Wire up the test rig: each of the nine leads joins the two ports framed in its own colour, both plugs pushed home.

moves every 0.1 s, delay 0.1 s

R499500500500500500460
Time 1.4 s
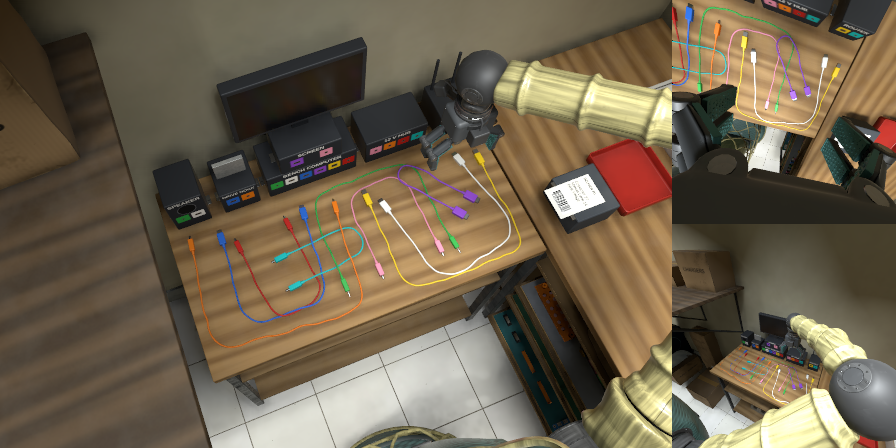C568 R554759397500600500593500537112e650671332

R491505499500500500460
R479513497501501500460
R466521495501501500460
R458525494501501500460e465498518
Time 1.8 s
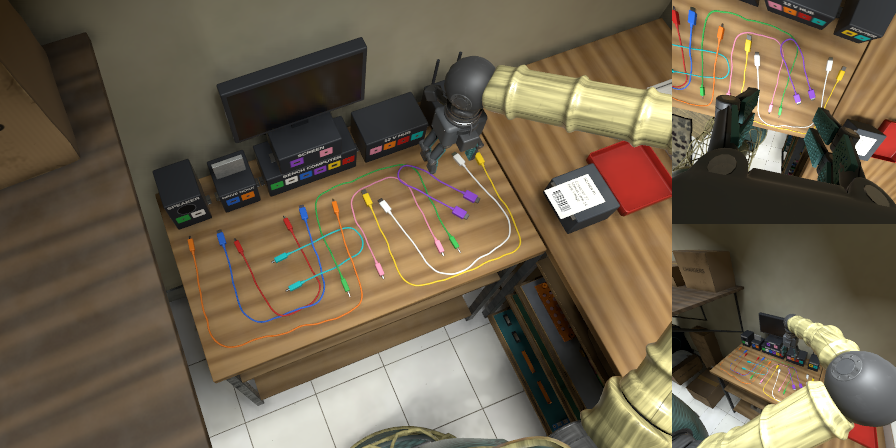C568 R545765396500600501593500536056e643669335

R456528494502502501468e462500519
R456530495e459500518
R456528494502502501500e457500517
R454528494e455501517
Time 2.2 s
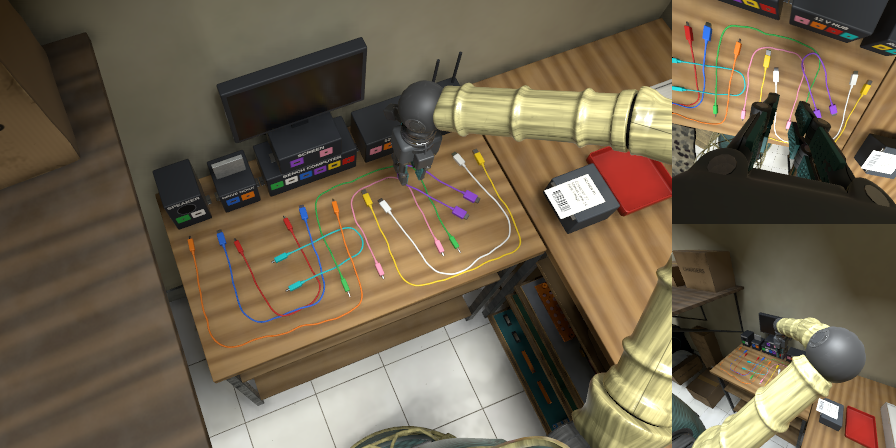C568 R526777394500600503594499533024e624669343

R454528494502501501500e455503515
R455529495502502501500e454505514
R456528494e454507513
R455528494501502502500e453508512
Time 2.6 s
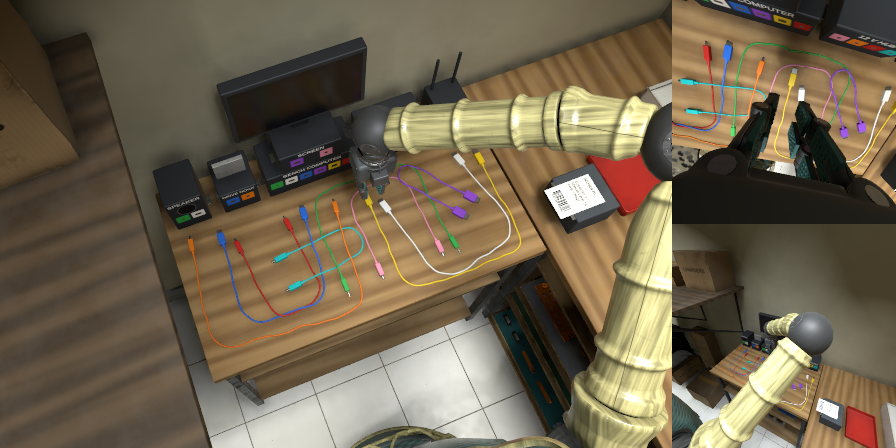C568 R507789391499600505595499531024e604671350

R455529495502502502500e453509510
R456529495503502501500e452511508
R459532495
R462537495501501501500
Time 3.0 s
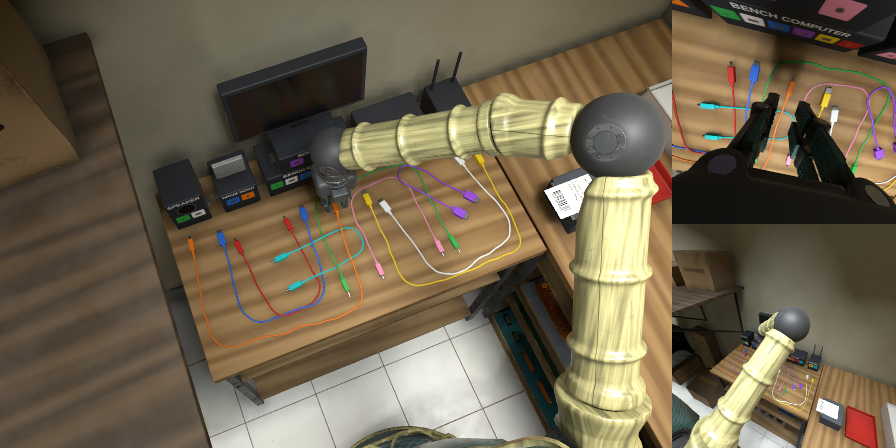C568 R490801389499600508596499529024e588675353

R469536496
R478533497e472518508
R488522498e485514507
Re494506503
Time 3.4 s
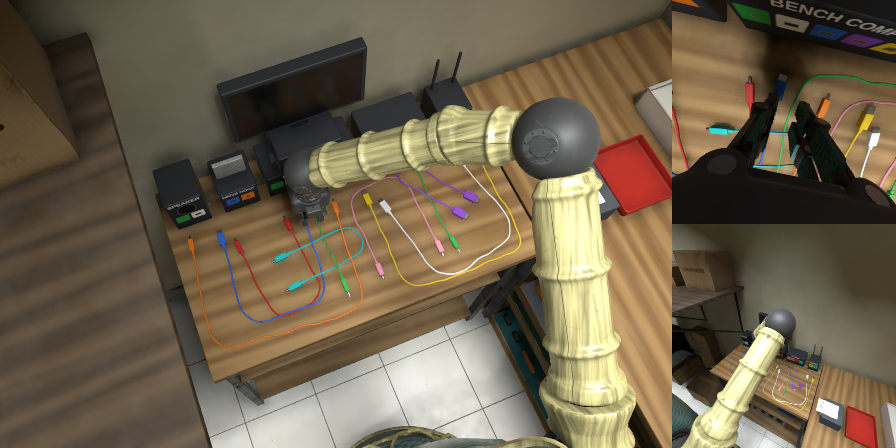C568 R478816388498600508596499528024e571682356

R499500500
R500499500
hold
hold
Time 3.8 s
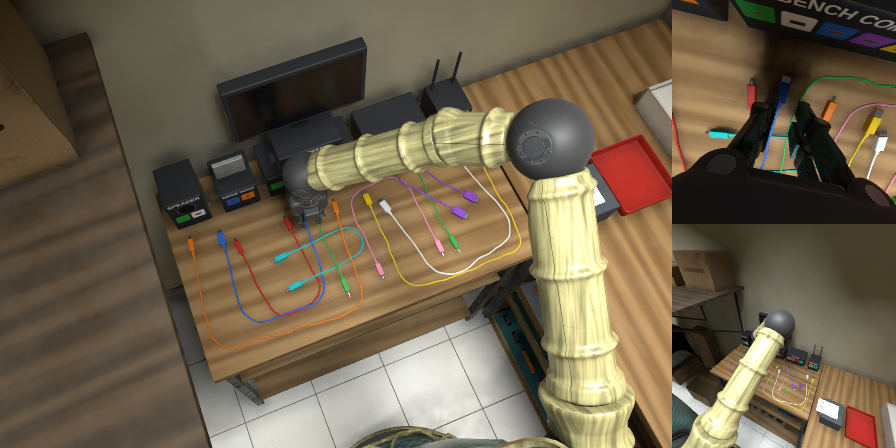C568 R478817388498600508596500528024e569684357

R499501500
R496509499
R492518499500501500500
R494520499
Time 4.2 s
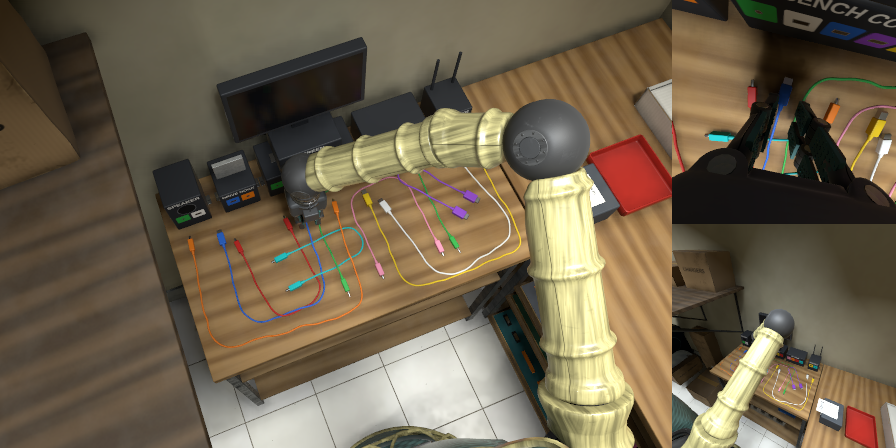C568 R477819388498600508596500528024e568685357

R498515499
R500507499
hold
R500500500
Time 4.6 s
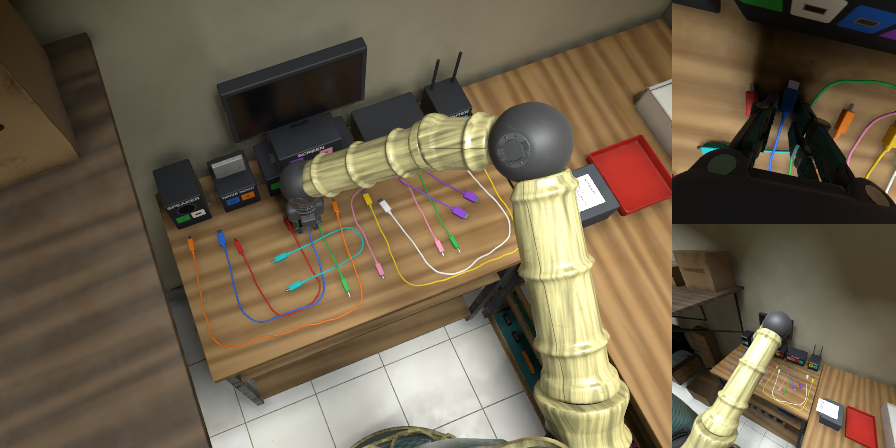C568 R476825388498600508596500527024e564688358

R500500500500500500476
hold
hold
hold
hold
